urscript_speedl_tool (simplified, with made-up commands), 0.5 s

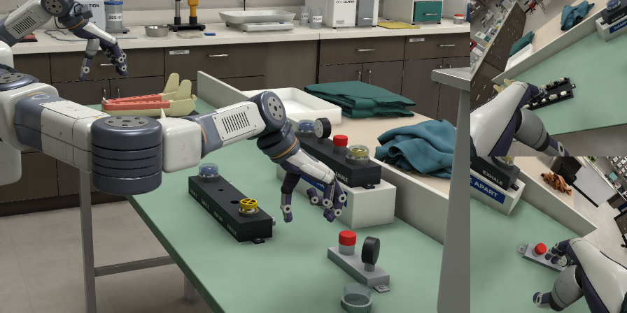R 143 492 1222, -1 100 0, 98 1 20, 62, tips 15 8 124, 24 85 126, 6 86 125, -10 40 66, -21 39 59. L -332 346 1803, 0 100 0, -77 0 -64, 96, tips 15 12 123, 21 -106 124, 4 -106 125, -13 -107 122, -28 -104 102. Base. Camera 605, 0 30 95, 100 -1 0

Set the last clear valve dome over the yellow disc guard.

right: speedl(in_tool([-0.216, 0.062, 0.023, -0.02, -0.01, 0.01]), a=5)
right: rq_move(89)
right: set_thumb([0.000, 0.000, 0.000])
right: set_index([0.000, 0.000, 0.000])
right: set_middle([0.000, 0.000, 0.000])
right: set_ring([0.000, 0.000, 0.000])
right: set_little([0.000, 0.000, 0.000])
left: speedl(in_tool([0.000, 0.000, 0.000, 0.00, 0.00, 0.00]), a=5)
left: rq_move(0)
left: set_thumb([0.000, 0.000, 0.000])
left: set_index([0.000, 0.000, 0.000])
left: set_middle([0.000, 0.000, 0.000])
left: set_ring([0.000, 0.000, 0.000])
left: set_little([0.000, 0.000, 0.000])
set_base([0.000, 0.000, 0.000])
